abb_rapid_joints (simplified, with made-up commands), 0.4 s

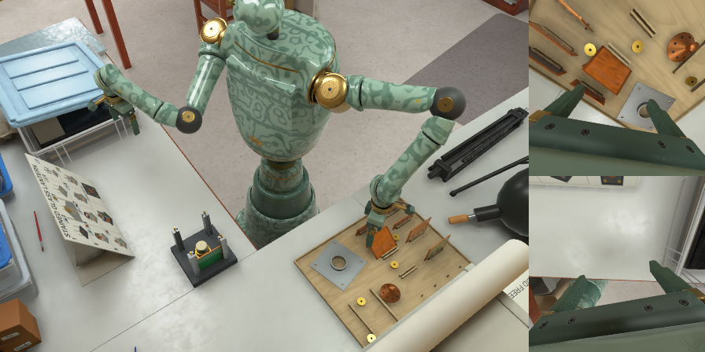R joints 63 -22 59 110 47 155 39, 408 -398 1041, 0 0 -100, 0 -100 0, 110. L joints 52 114 -103 128 -130 45 115, 141 508 903, 3 5 -100, 98 18 3, 110. Torso joints 398. Base. Camera 958 755 2142, -48 -42 -77, -64 77 -2
T_ROB_R: MoveAbsJ [63.3,-21.7,58.6,109.8,47.3,154.9,39.4], v10, fine, tool0;
T_ROB_R: g_MoveTo 110.0;
T_ROB_L: MoveAbsJ [52.0,114.4,-103.5,127.6,-130.3,44.8,115.2], v10, fine, tool0;
T_ROB_L: g_MoveTo 109.7;
Set_torso [398.0];
Set_base [0.0,0.0,0.0];

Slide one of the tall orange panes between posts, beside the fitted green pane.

T_ROB_L: MoveAbsJ [46.3,112.5,-107.3,124.2,-138.8,35.5,101.3], v100, fine, tool0;
